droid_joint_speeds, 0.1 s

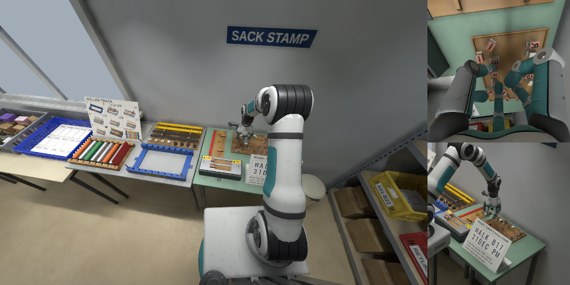R joints 3 40 96 -3 40 70, 643 -38 105, 6 -3 -100, 32 -95 5, 27, tips 0 -25 148, 26 -9 109, 11 17 147, -12 16 146, -26 -8 108. Torso joints 731. Base. Camera 18 184 851, 62 -2 -78, -3 -100 0

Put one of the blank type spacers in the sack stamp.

[0.33, 0.45, -0.57, -0.08, -0.07, 1.51, 0.83, 0.000, 0.000, 0.000, 0.000, 0.000, 0.000, 0.000, 0.000, 0.000, 0.000, 0.000, 0.000, 0.000, 0.000, 0.000, 0.000, 0.000, 0.000, 0.00]
